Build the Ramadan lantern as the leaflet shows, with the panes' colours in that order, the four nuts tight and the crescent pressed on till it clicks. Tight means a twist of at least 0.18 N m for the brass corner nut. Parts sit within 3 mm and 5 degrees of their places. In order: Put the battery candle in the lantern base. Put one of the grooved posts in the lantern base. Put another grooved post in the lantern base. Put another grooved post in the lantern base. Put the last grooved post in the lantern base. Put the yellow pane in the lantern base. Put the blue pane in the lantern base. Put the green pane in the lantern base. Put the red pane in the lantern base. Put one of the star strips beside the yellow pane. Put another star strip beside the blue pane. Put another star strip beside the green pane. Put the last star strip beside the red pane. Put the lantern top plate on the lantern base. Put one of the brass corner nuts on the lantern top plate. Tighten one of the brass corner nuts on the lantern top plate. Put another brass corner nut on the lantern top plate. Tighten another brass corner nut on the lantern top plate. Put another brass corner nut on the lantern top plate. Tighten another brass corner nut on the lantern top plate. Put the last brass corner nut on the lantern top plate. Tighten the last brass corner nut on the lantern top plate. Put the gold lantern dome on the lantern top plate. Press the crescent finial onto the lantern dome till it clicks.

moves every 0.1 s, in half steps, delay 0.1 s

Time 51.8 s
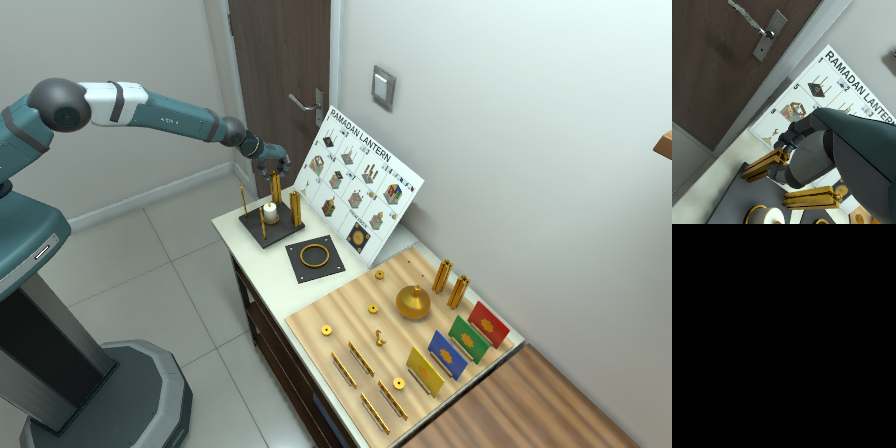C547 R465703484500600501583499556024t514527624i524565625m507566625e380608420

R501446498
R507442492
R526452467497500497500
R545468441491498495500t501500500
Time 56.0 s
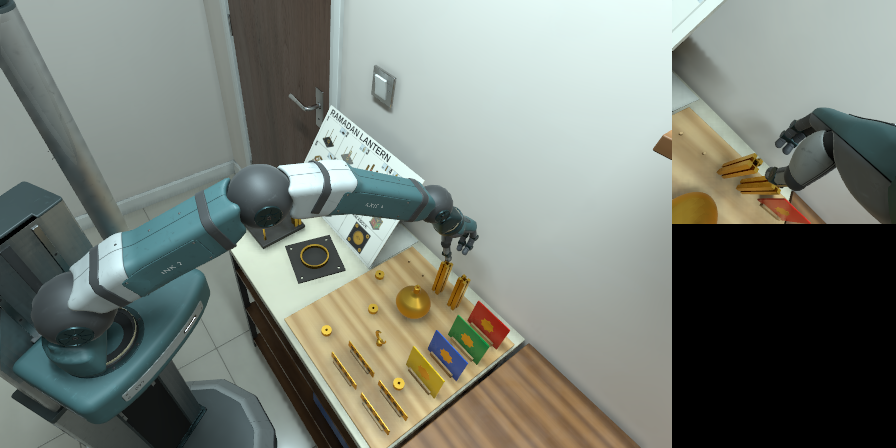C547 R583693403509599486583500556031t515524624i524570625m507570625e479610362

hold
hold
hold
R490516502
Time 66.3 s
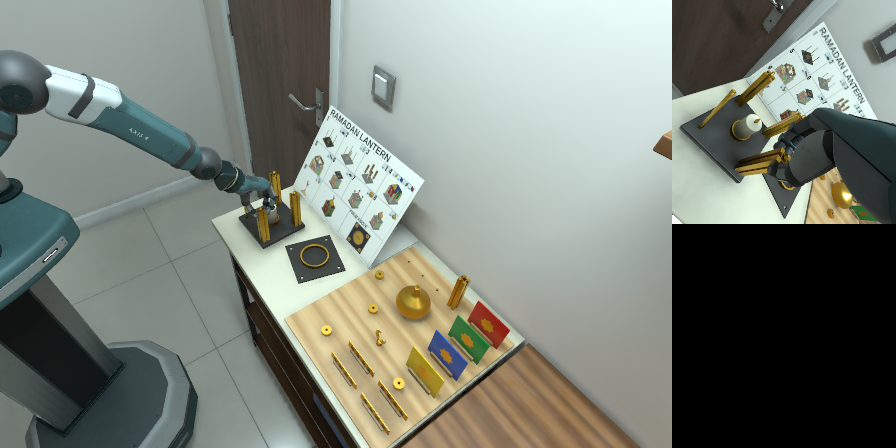C547 R459703445510599486577501563017t515530624i524562625m506562625e378589403

R498502499
hold
Rt501511497i499494498m500495498
Rt500504499i500498499m500498499
R500500500t500499500i500501500m500501500
R500498500t500497500i500503500m500503500
R500494500t500495500i500505500m500505500
R500478500t500494500i500506500m500507500
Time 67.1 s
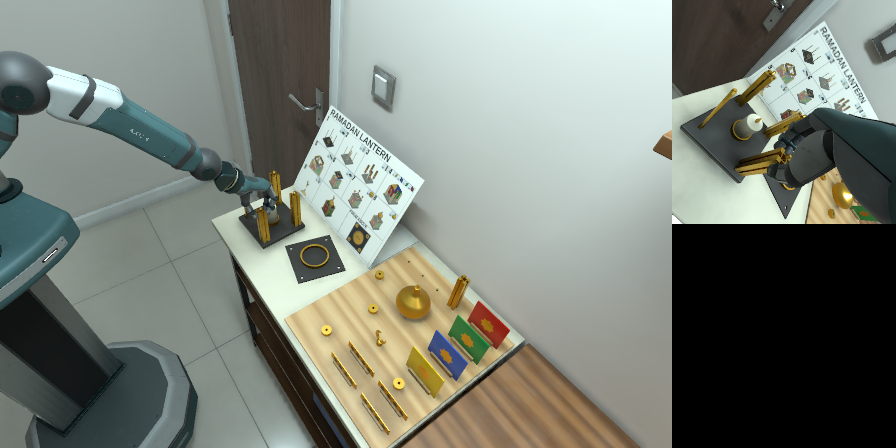C547 R459704446510599486577501563021t515528624i524564625m506564625e378589403

R500460500t500497500m500505500
R503444500
R511442502
R543456511
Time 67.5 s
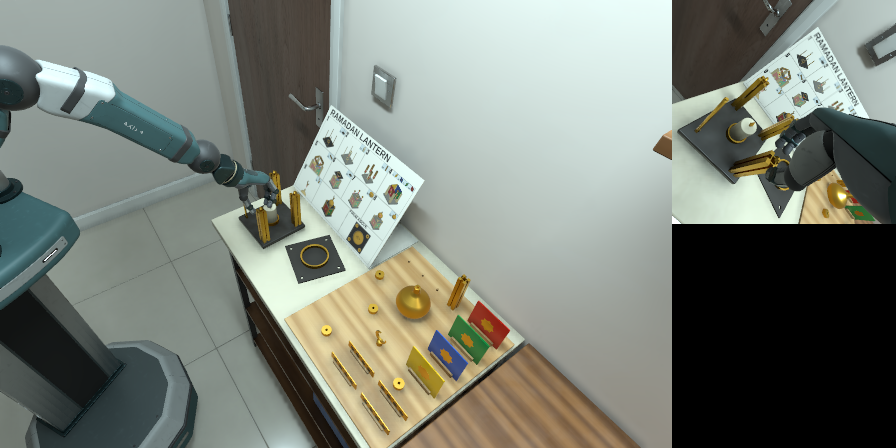C547 R459697446510599486577501563031t515524624i524570625m506570625e376585402

R578478520500502500500
R598498527500504500500
R601504527
R597508526500502497500
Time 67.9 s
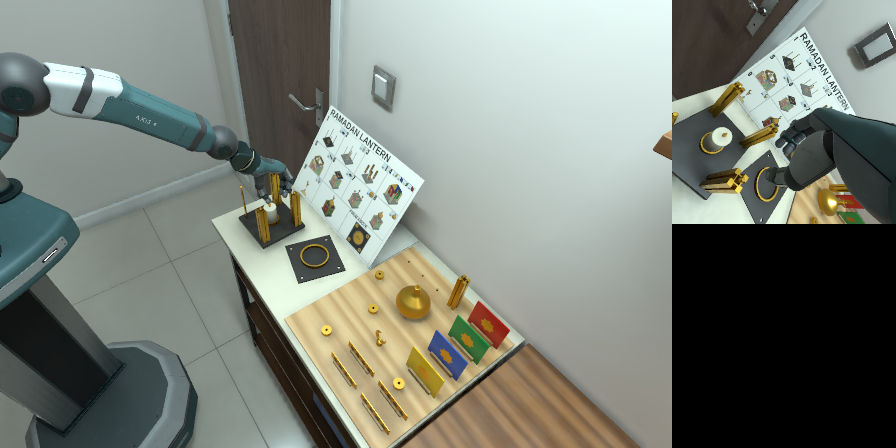C547 R473691449509599486578501562031t515524624i524570625m506570625e380591403

R588514521501502496500
R559526514
R529532506
R509522502
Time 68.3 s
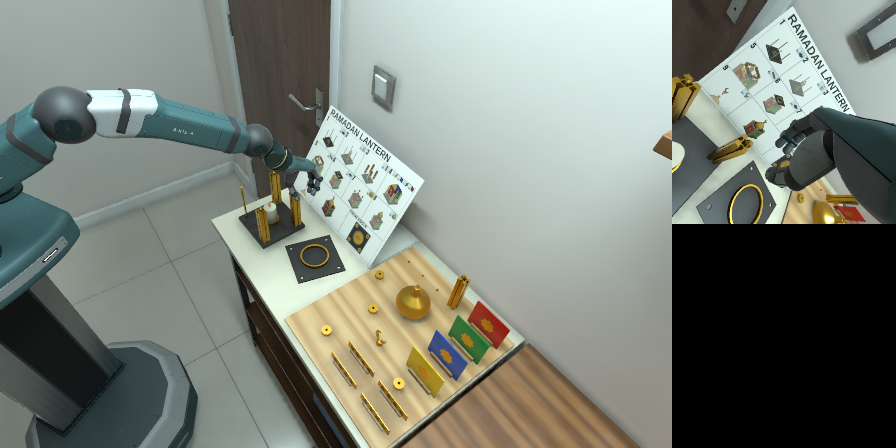C547 R490694454510598486579501561031t515524624i524570625m506570625e390606406

hold
hold
hold
hold
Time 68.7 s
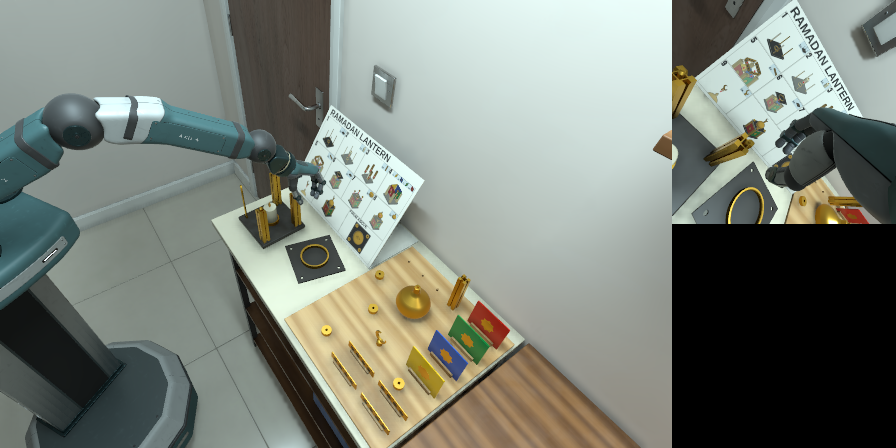C547 R491697454511598486579500561031t515524624i524570625m506570625e391609407

B505500500
B513500499
B524500497
B534500496
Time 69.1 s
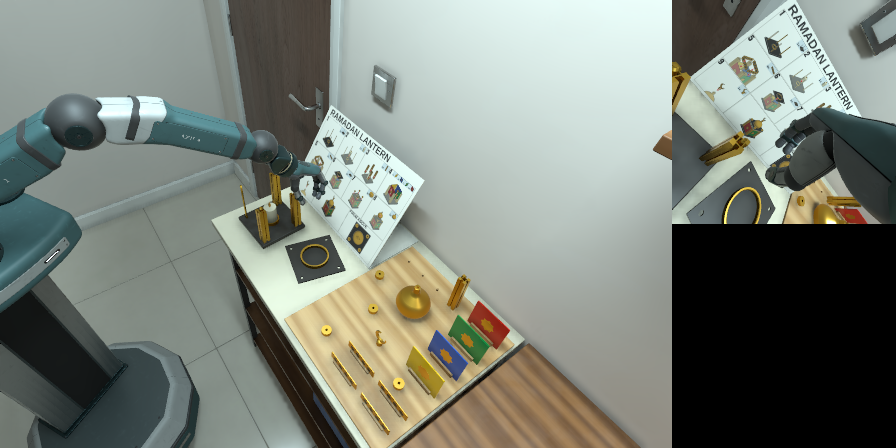C547 R494697452511598486579500561031t515524624i524570625m506570625e393609406

B543500495
B551500495
B558500494
B564500493
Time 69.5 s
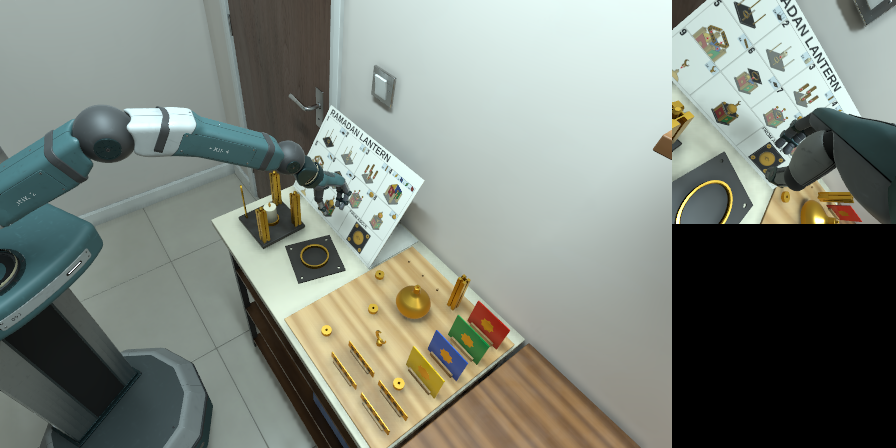C547 R511697442511598486580500560031t515524624i524570625m506570625e408609398

B569499492
B572499492
B574499493
B573500494
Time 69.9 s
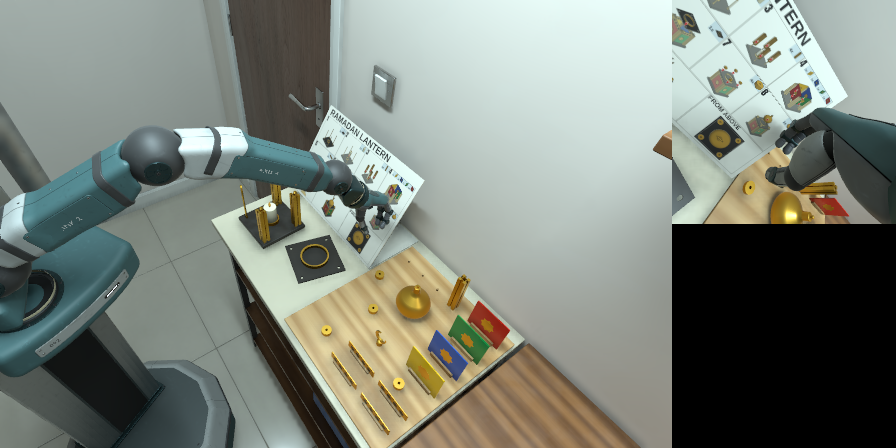C547 R538697425510598486581500558031t515524624i524570625m506570625e433609383

B572500493
B569499493
B564499492
B558500495
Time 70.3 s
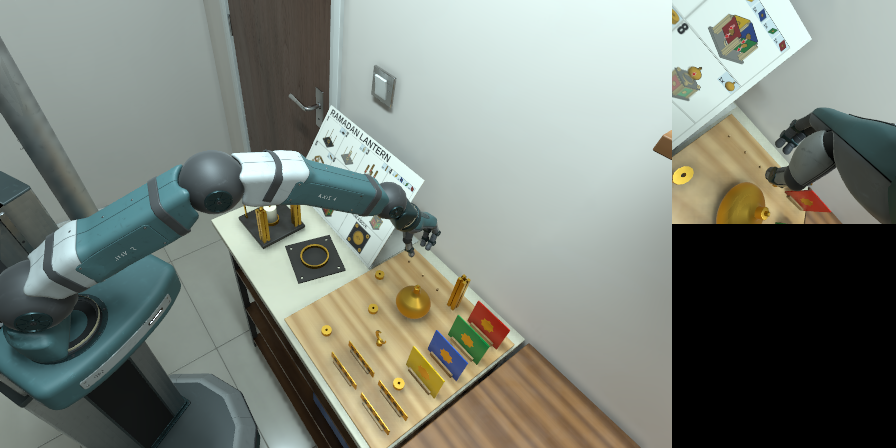C547 R565697407510598486583500557031t515524624i524570625m506570625e460609368

B551500497
B543500496
B535500495
B525500497
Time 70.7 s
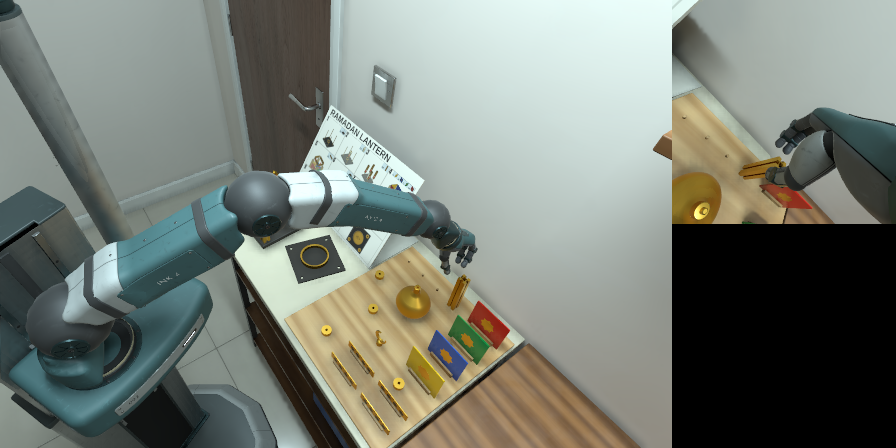C547 R583697395510598485583500556031t515524624i524570625m506570625e479609356

B514500498
hold
hold
hold
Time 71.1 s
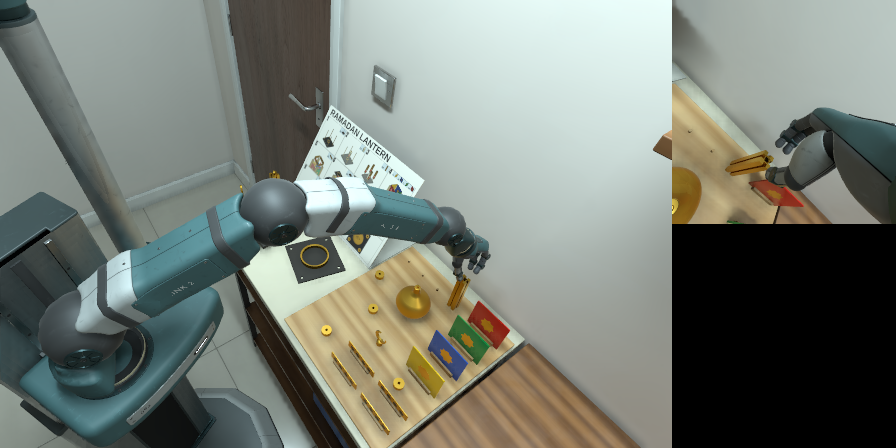C547 R588697392510598485583500555031t515524624i524570625m506570625e485609352

hold
R503514500
R505528504
R503536503
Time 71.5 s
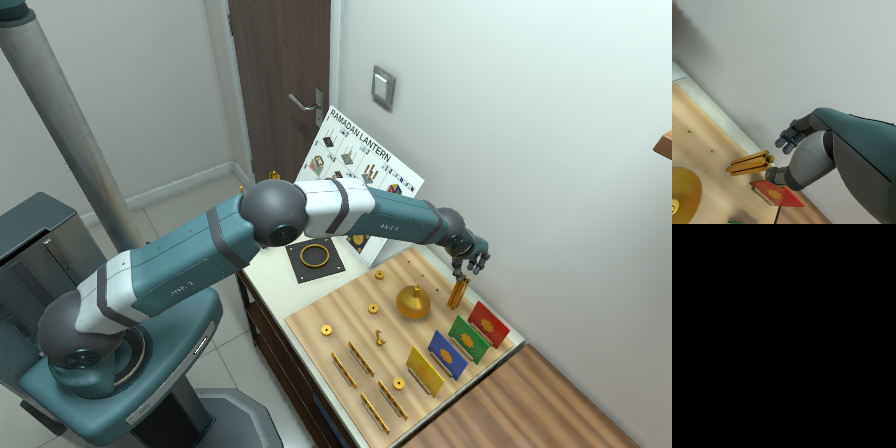C547 R588699392510598485583500555031t515524624i524570625m506570625e485609352

R502534501
R501530498
R500524500
R500514500
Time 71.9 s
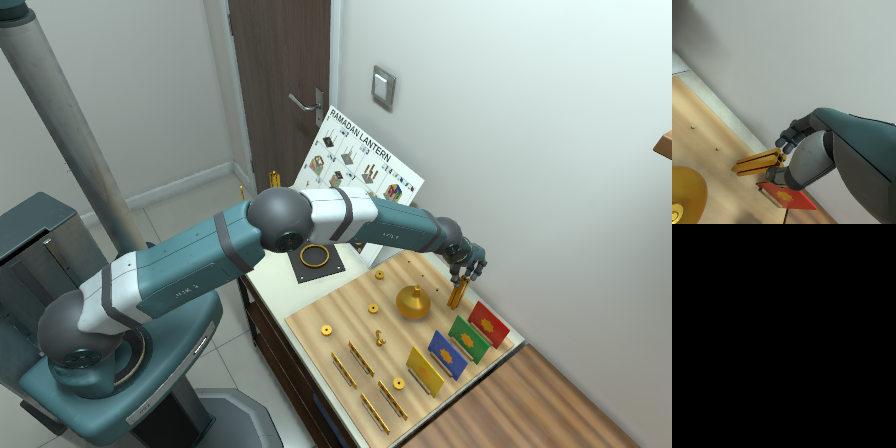C547 R589705392510598485583500555031t515524624i524570625m506570625e487614353

hold
hold
hold
R500500500t500505500i500496500m500495500
hold
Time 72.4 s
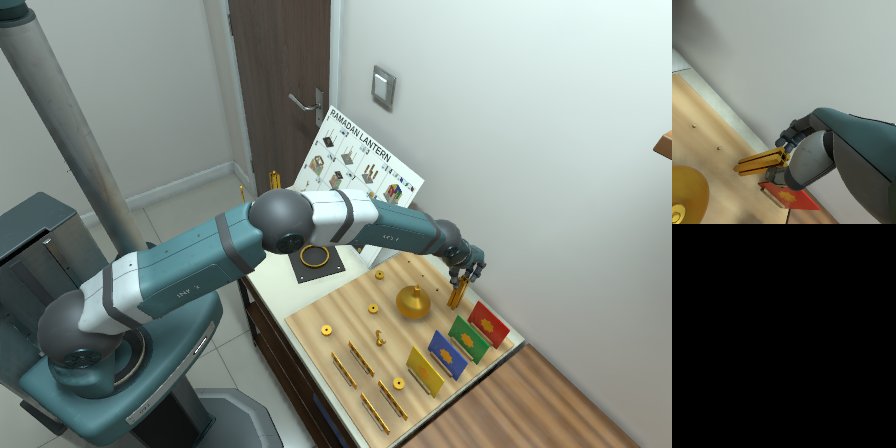C547 R588707392510598485583500555031t515524624i524570625m506570625e487615353

Rt500505500i500496500m500495500
Rt500504500i500496500m500495500
Rt500504500i500496500m500495500
Rt500499500i500496500m501500500
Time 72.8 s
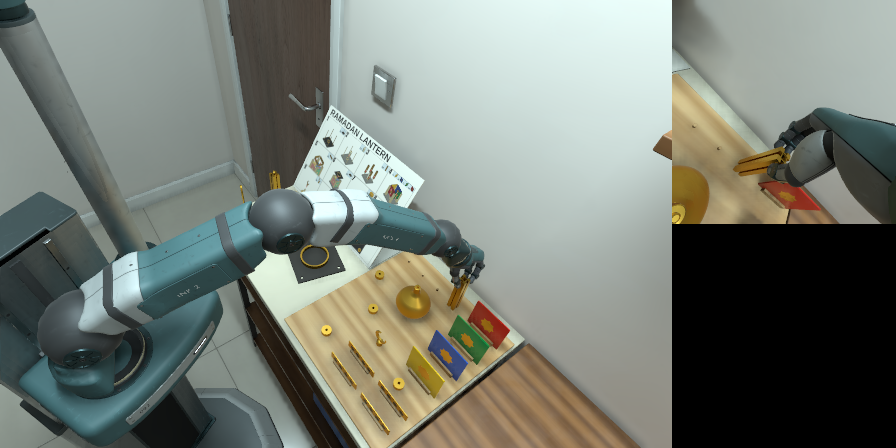C547 R588707392510598485583500555020t515529624i524565625m506564626e487615353

Rt500501500i500500501m500499500
Rt500507498i500498499m500497498
Rt501513496i499496498m499493497
Rt501517495i499493497m499492497
R498496499t501515495
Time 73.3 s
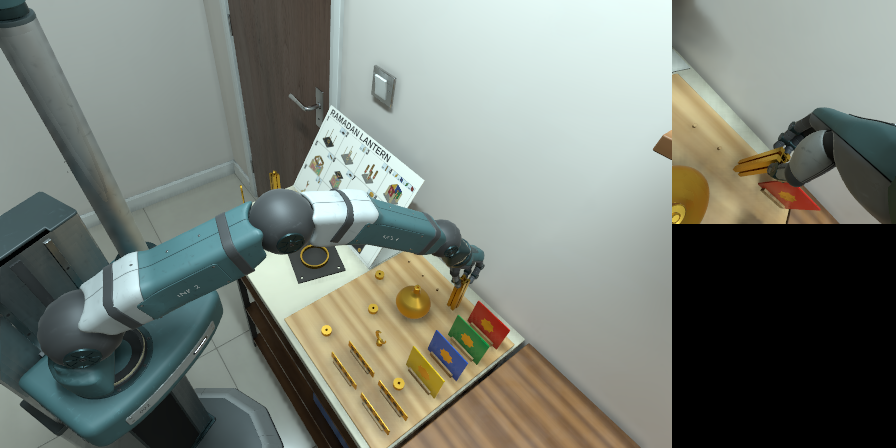C547 R588707392510598485583500555018t515530624i524563625m507563625e487615353

R500484500t501514496
R500470500
R500458500
R496450499
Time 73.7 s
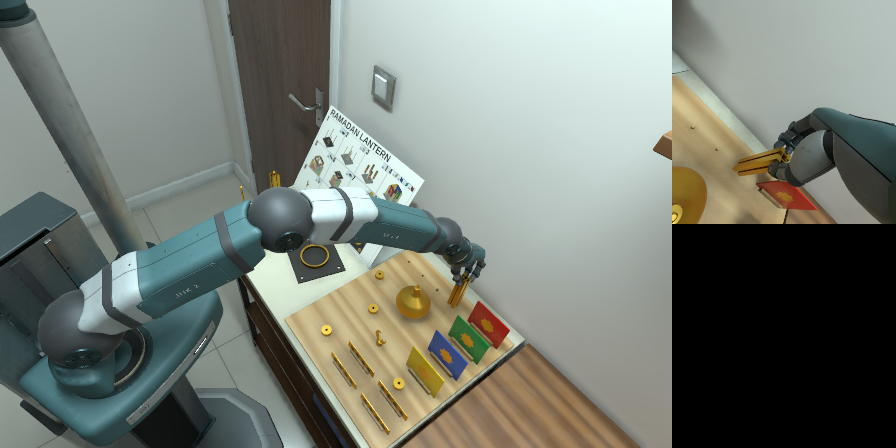C547 R589704392510598485583500555017t515531624i524563625m506563625e487613353

R489436498
R479424497
R469410497500498500500
R464406496
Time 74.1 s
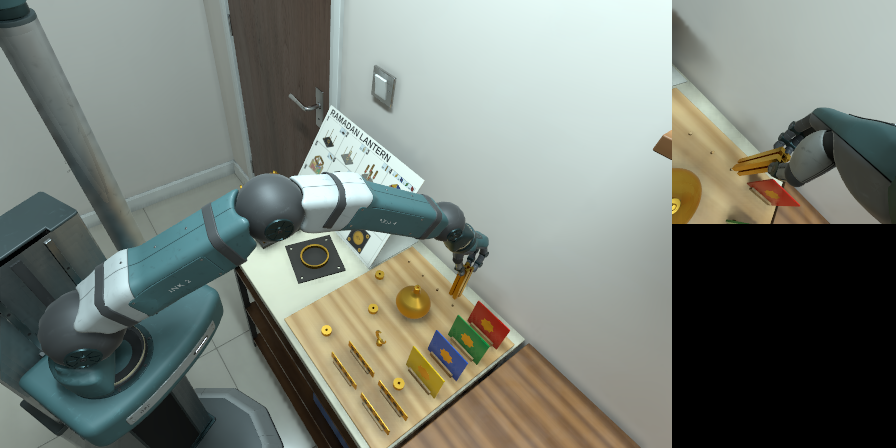C547 R586692392510598486583500555017t515531624i524563625m506563625e483605352

R460404494
R460406494
R461408496499498502500
R464422496
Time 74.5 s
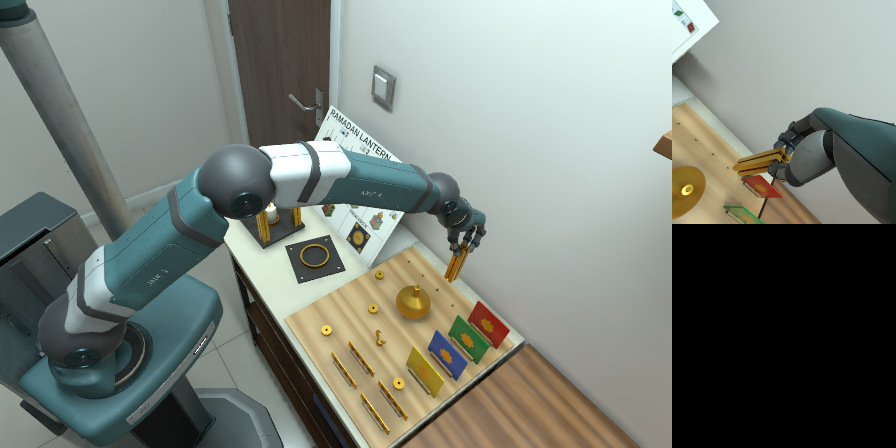C547 R579673391511598486583499556017t515531624i524563625m506563625e474590349

R474458496
R484494497
R493508499
hold
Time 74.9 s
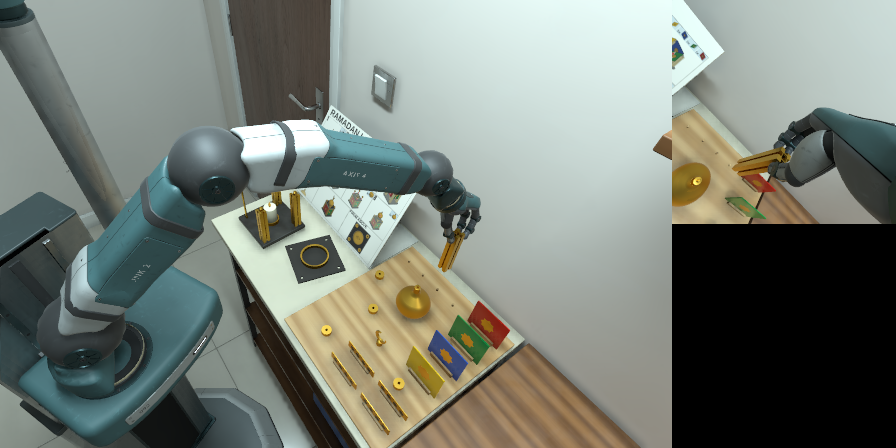C547 R573663390510598486582500557017t515531624i524563625m506563625e468584347

R500500500500500500500
hold
R500500500
B496500500
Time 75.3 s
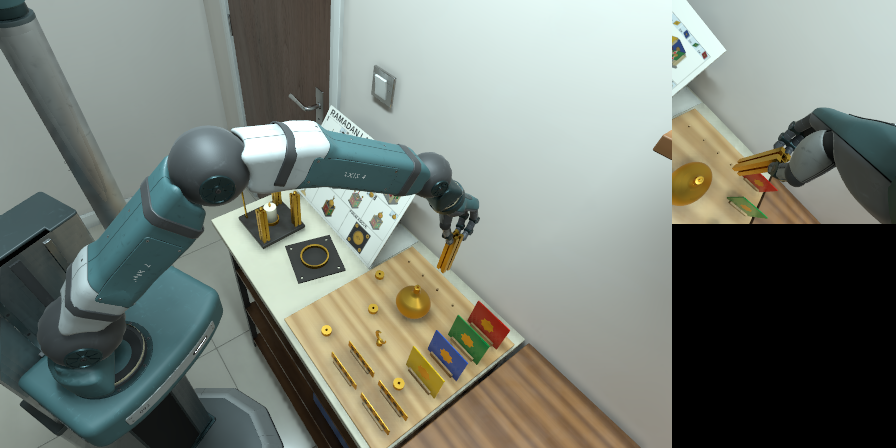C547 R573664390510598486582500557017t515531624i524563625m506563625e468584347

B490500500
B481500500
B473500501
B466500501
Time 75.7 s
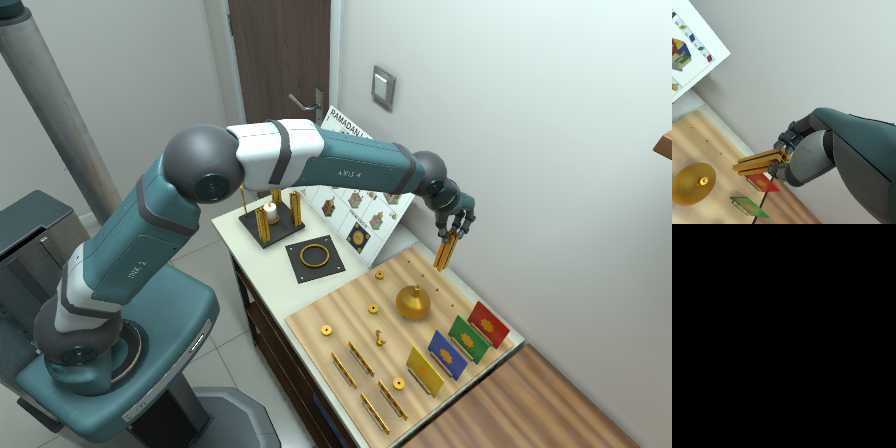C547 R570664392510598486582500557017t515531624i524563625m506563625e465584349

B459500501
B452500501
B446500502
B440500502
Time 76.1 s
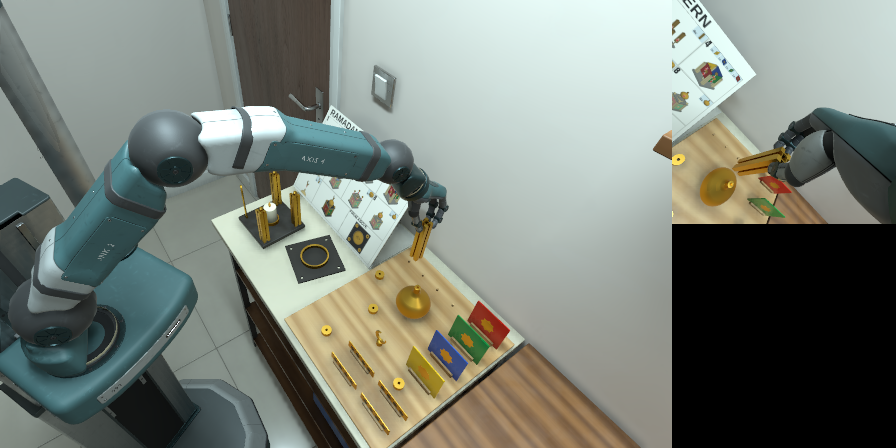C547 R556664401510598486582500557017t515531624i524563625m506563625e451584357

B435500502
B431500501
B429500501
Rt500514496i499493498 B426500502
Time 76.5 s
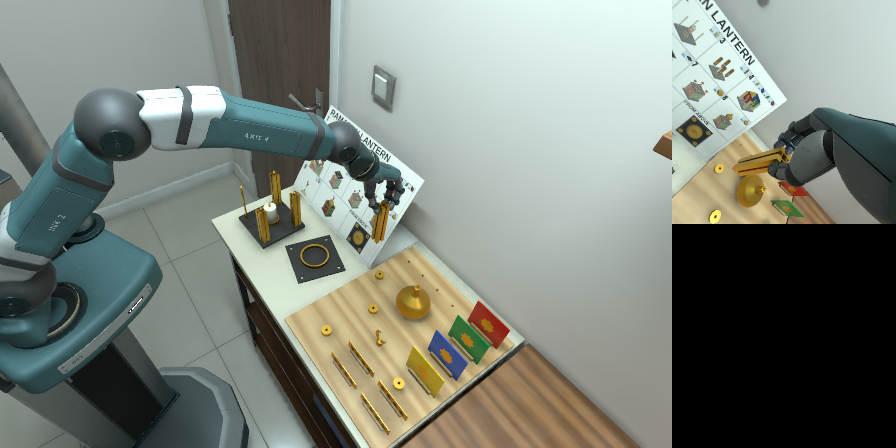C547 R533664414510598486582500558017t515531624i524563625m506563625e428584370

B423500502
B423500502
B423500502
B425500502
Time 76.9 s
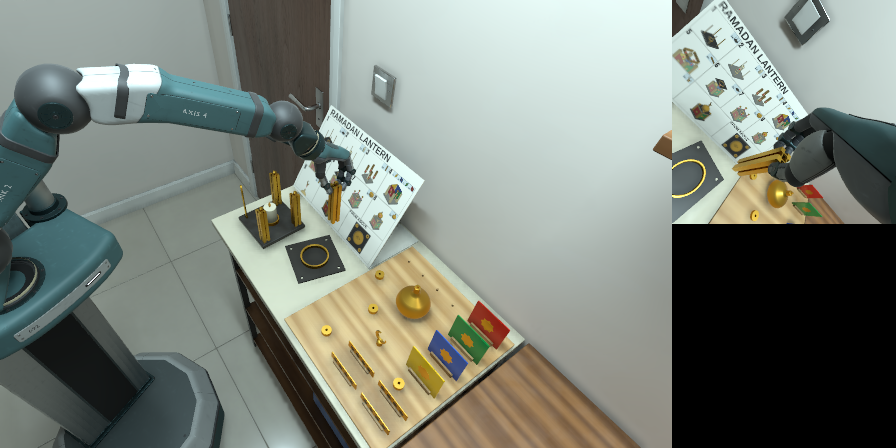C547 R505664430510598486582500558017t515531624i524563625m506563625e401584386

B427500502
B430500501
B433500501
B437500501
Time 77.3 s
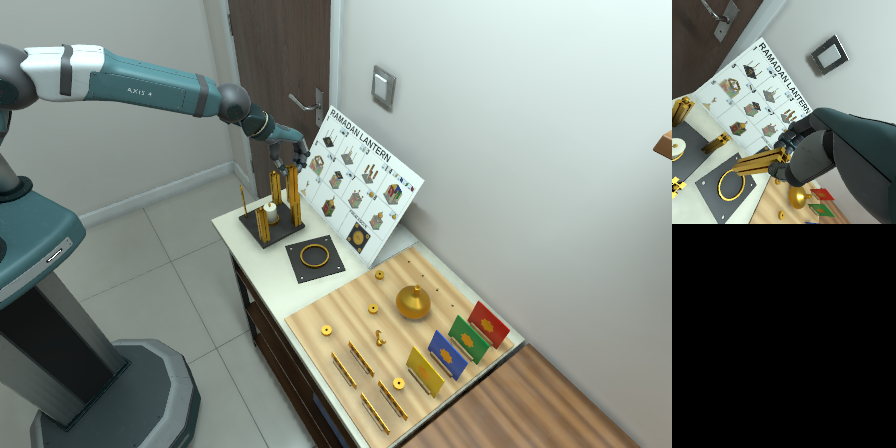C547 R479664446510598486581500558017t515531624i524563625m506563625e375584401

B442500502
B447500501
B454500501
B461500501
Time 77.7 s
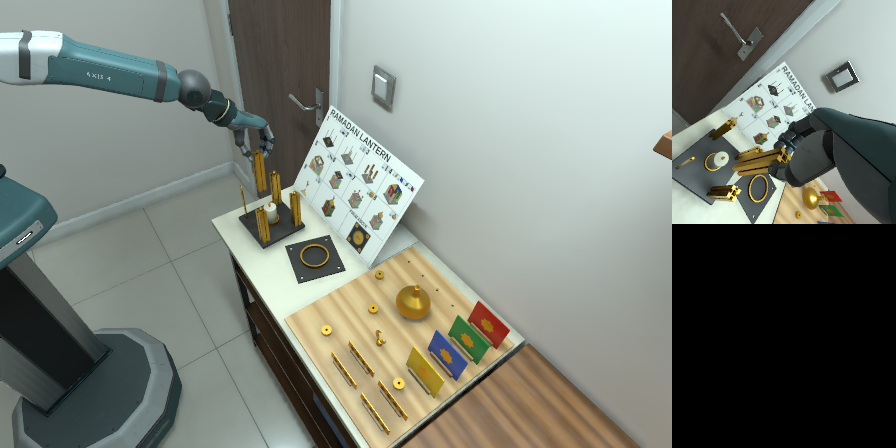C547 R457664458510598486581500559017t515531624i524563625m506563625e353584413

B469500501
B476500500
B484500500
B492500500
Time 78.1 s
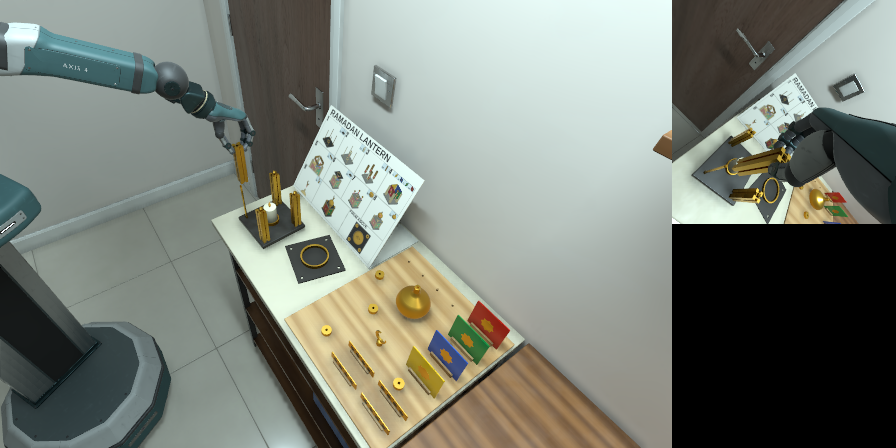C547 R445664465510598486581500559017t515531624i524563625m506563625e341584420

hold
hold
hold
hold
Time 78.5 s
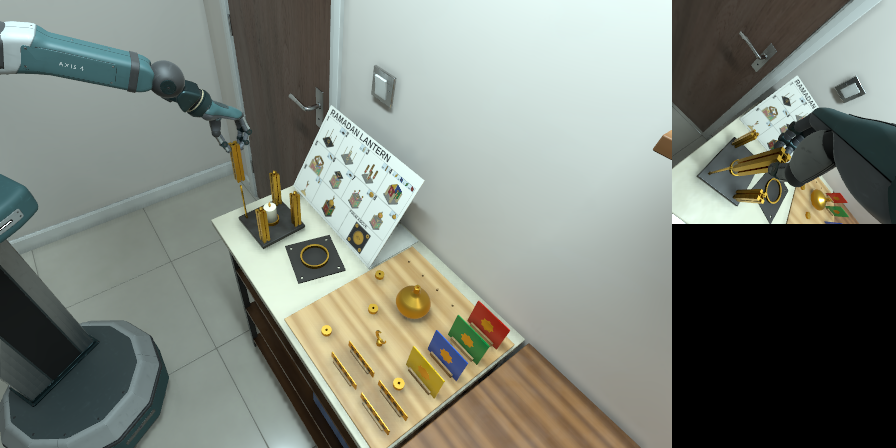C547 R444664466510598486581500559017t515531624i524563625m506563625e340584421

R495516506498496499500
R492532509497494497500
R492534509
R495526503498498499500
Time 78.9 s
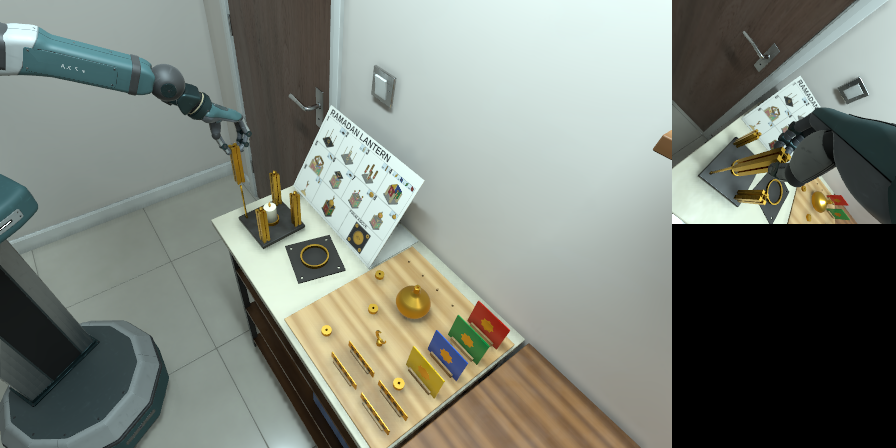C547 R443667467511598485580500561017t515531624i524563625m506563625e340584421

R497518500
R498516499
R500510500500500500500
hold
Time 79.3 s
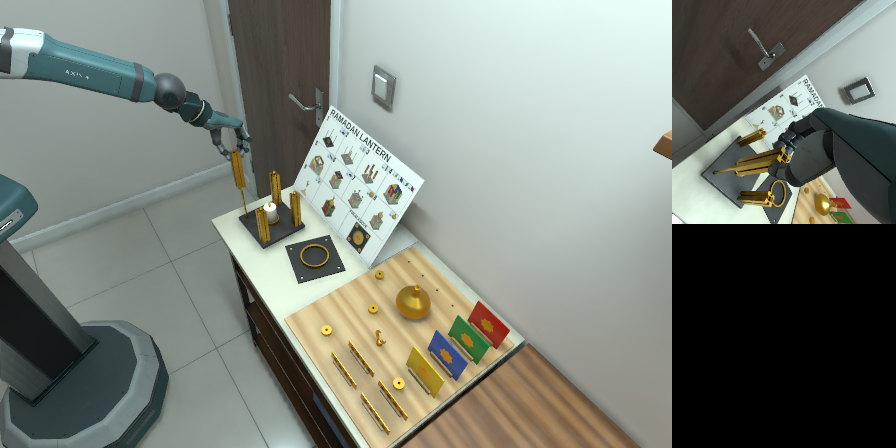C547 R443671467512598485579500561017t515531624i524563625m506563625e341585422

hold
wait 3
R499498502
hold
hold
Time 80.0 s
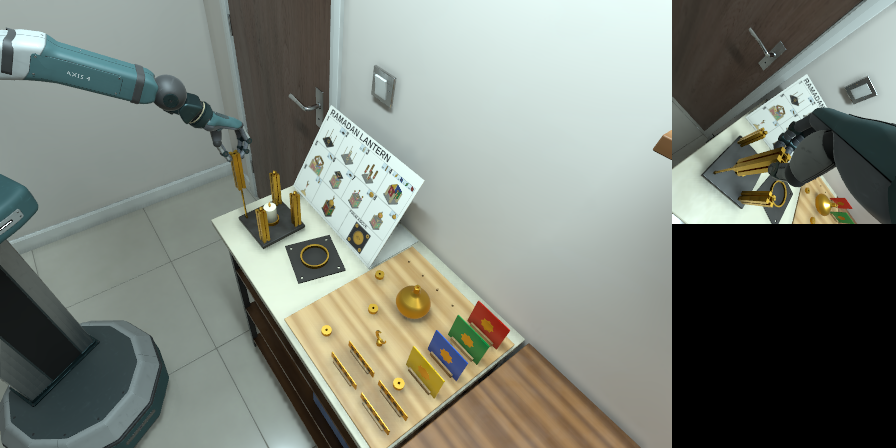C547 R443672467512598485579500561017t515531624i524563625m506563625e341586422

R498498499
hold
R500500500
R500516500
R500536500
R498556499
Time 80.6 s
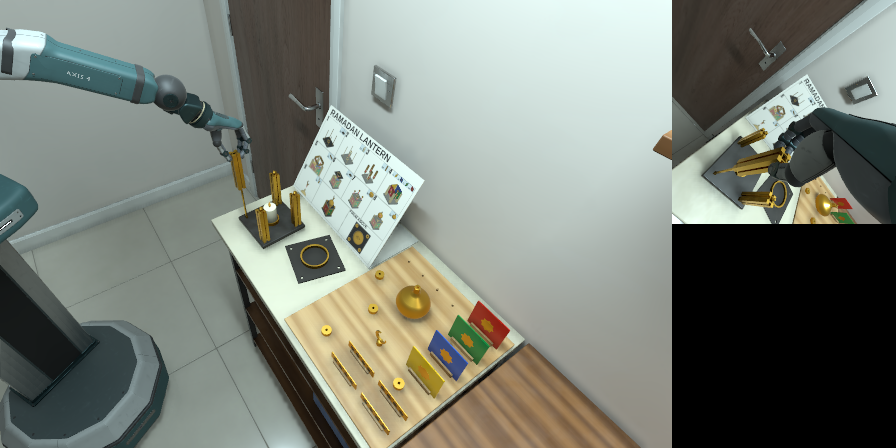C547 R442673468512598485579500561017t515531624i524563625m506563625e341586422

R500566500
R500570500
R498572499
R498570499
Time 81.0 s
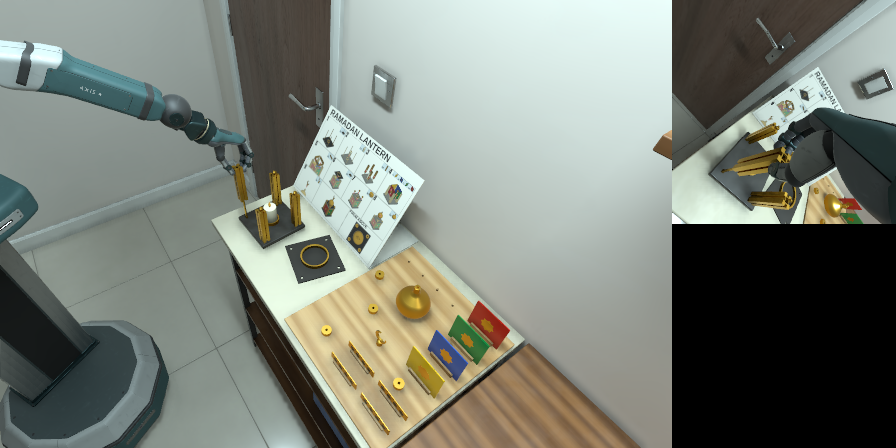C547 R443686468512598485579500561017t515531624i524563625m506563625e345591424

R498566499
R500554500
R500542500
R498526499
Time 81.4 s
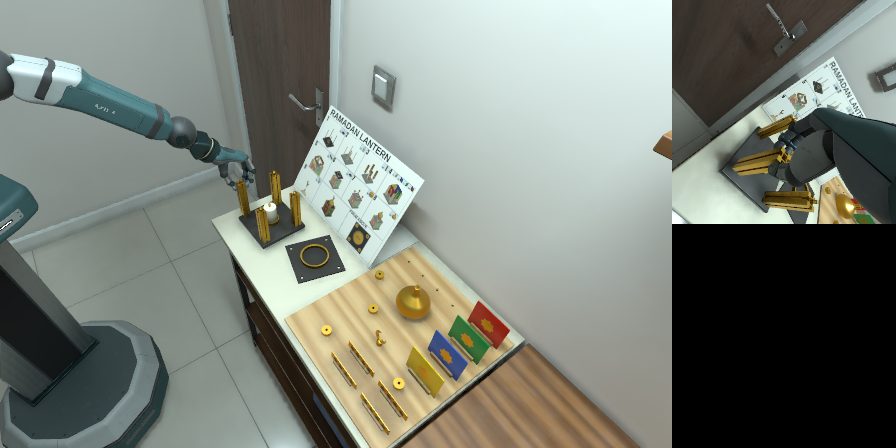C547 R443699467512598485579500561017t515531624i524563625m506563625e349597426

R498518499
R500510500
hold
hold
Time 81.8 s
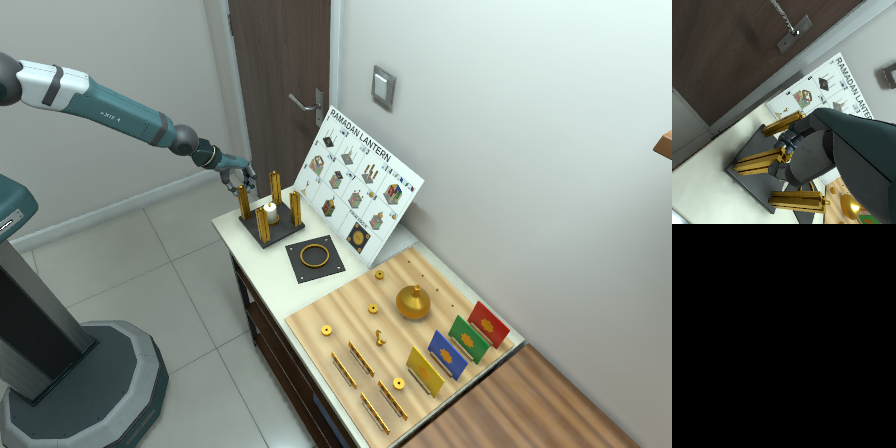C547 R443704467512598485579500561017t515531624i524563625m506563625e351599426

R498500499t501510497i499494498m500494497
R498498499t500504499i500498499m500498499
R498496499t500499500i500501500m500501500
R500492500t500497500i500503500m500503500
R500476500t500495500i500505500m500505500
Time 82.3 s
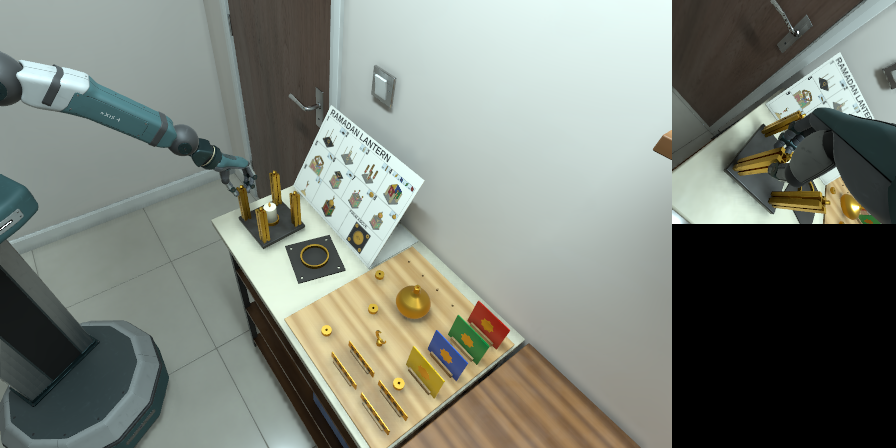C547 R442704467512598485579500561019t515530624i524564625m506564625e351599426

R498456499t500494500i500506500m500506500
R501442493t500496500i500503500m500504500
R504440483498500499500
R512460450495500493500
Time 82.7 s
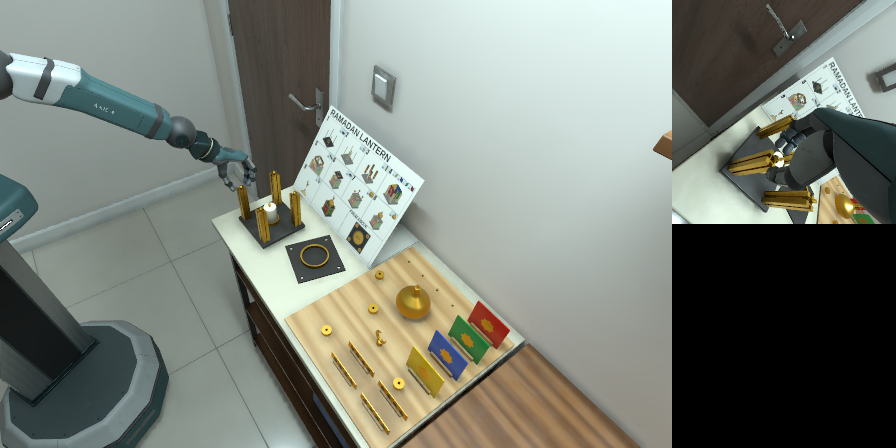C547 R442696467512598485579500561031t515524624i524570625m506570625e348595425

R521486415491498489500
R525506395488498490500
R526510390486498488500
R526510390486500488500
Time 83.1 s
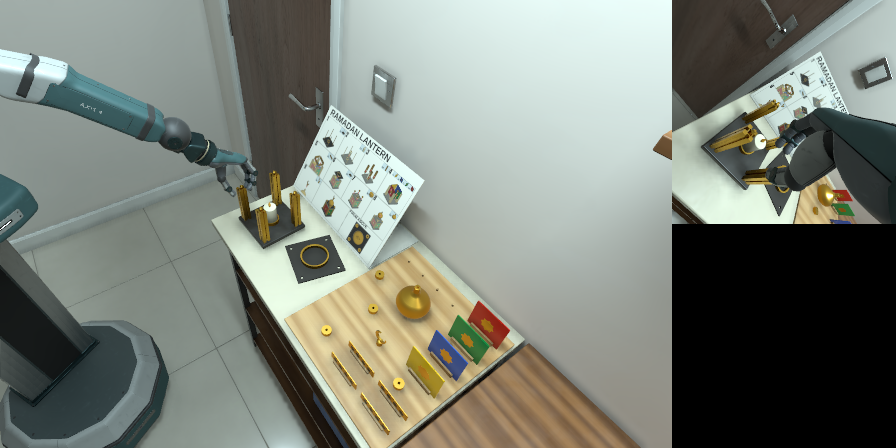C547 R446691452518596480578498562031t514524624i524570625m506570625e347591419

R527510389485500490500
R527510389485500490500
R527512389484500488500
R525514395485500490500
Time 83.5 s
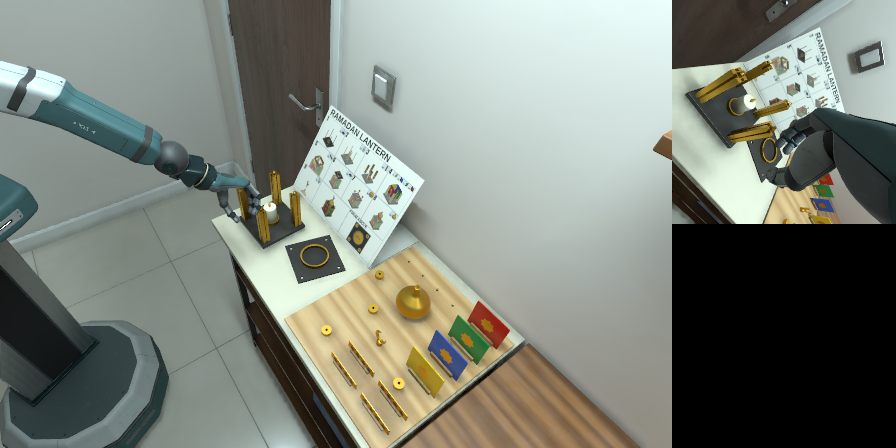C547 R452693430526592470578498562031t514524624i524570625m506570625e349591411

R523518403485500493500
R516526432490500494500
R510534464
R503524487
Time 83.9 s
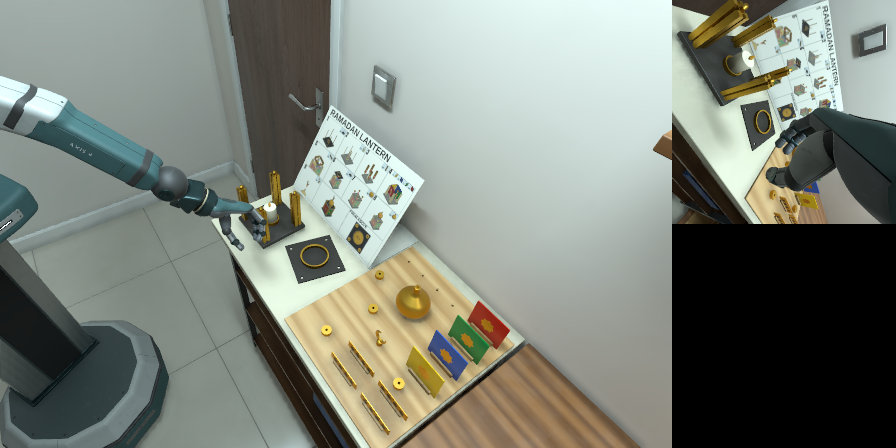C547 R457697412531587462578500563031t514524624i524569625m506570625e352593404

R501510496498500499500
hold
R498500499
hold
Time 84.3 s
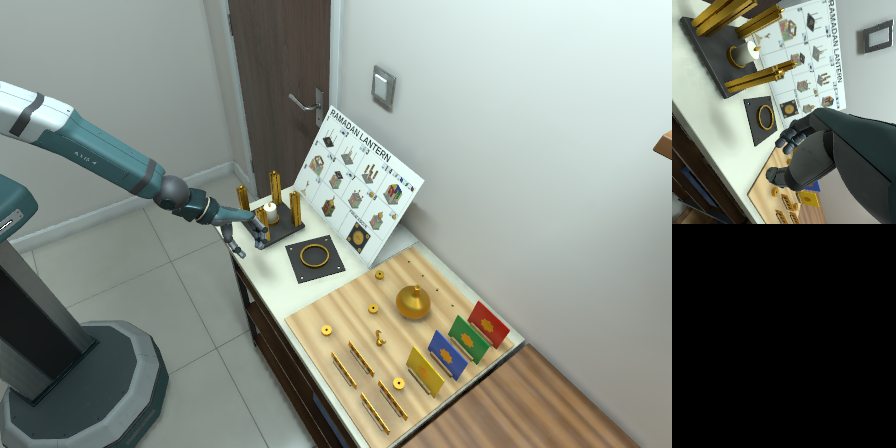C547 R457700410532586461578500563031t514524624i524569625m506570625e354595404

B504500500
B512500500
B522500499
B531500499
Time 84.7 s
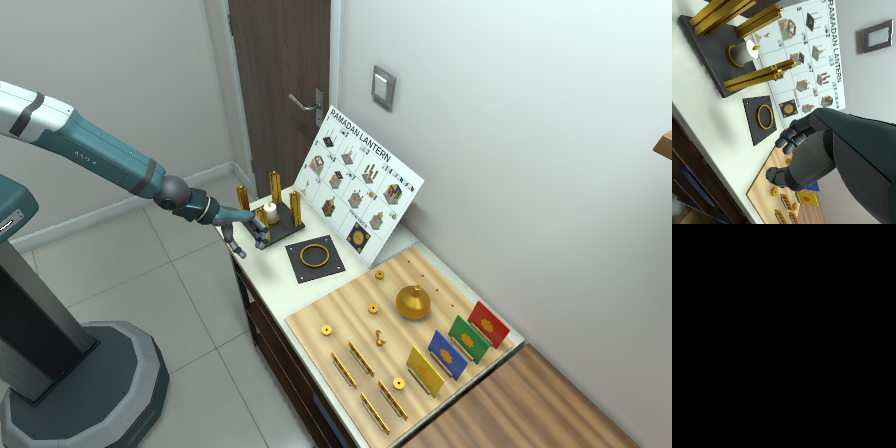C547 R458700409532586461578500563031t514524624i524569625m506570625e355595403

B539500498
B547500498
B554500497
B561500497
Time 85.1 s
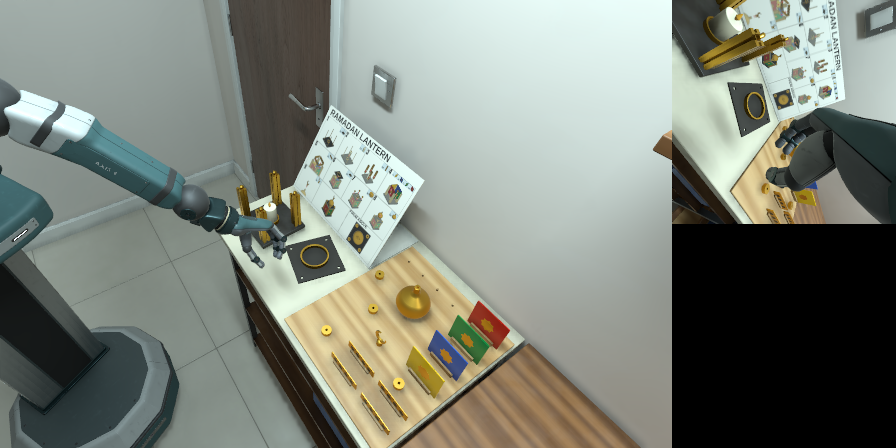C547 R472700401532586461578500562031t514524624i524569625m506570625e369595395

B565500496
B569500496
B573500496
B574499496
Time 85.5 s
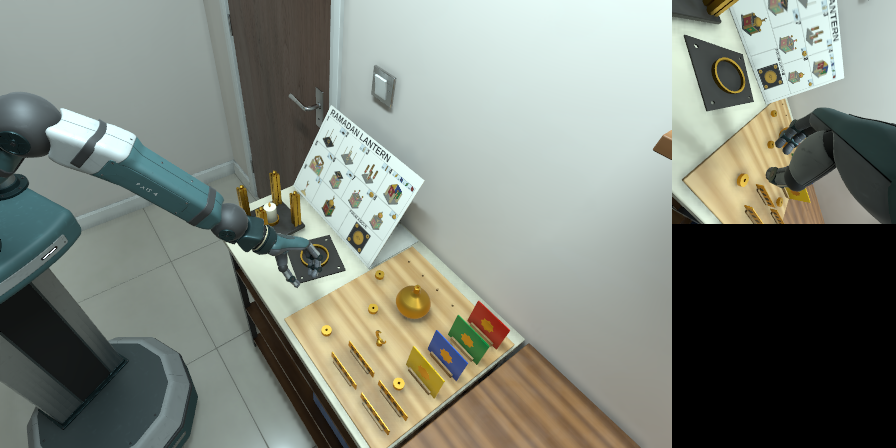C547 R495700387531586461579500562031t514524624i524569625m506570625e391595382

B575499496
B574500497
B573500499
B569500497
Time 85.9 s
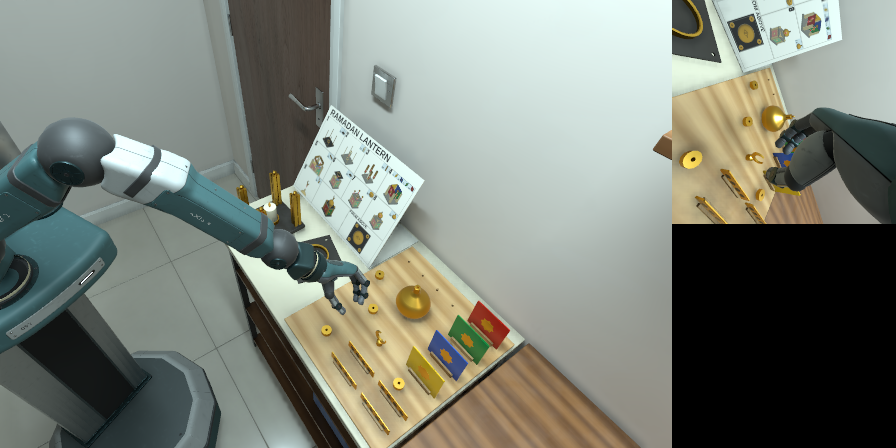C547 R521700370531586460579500561031t514524624i524569625m506570625e418595366

B565500496
B559500497
B553500497
B546500497
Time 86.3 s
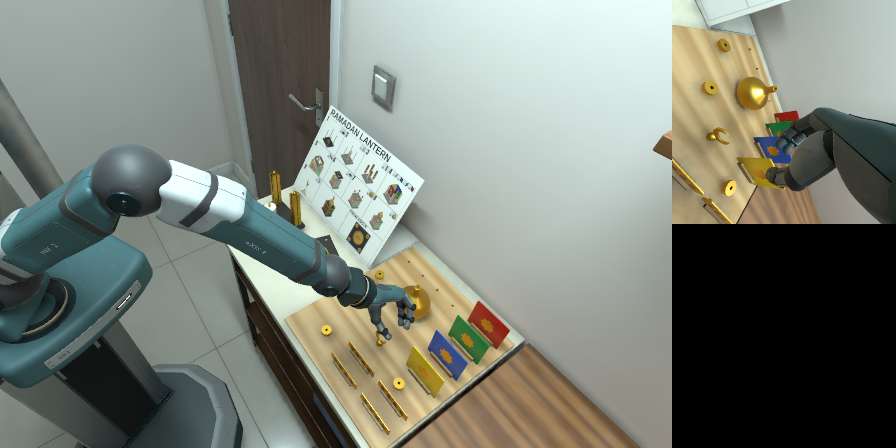C547 R545700355530587460580500560031t514524624i524569625m506570625e441595351

B538500498
B530500498
B521500499
B512500499
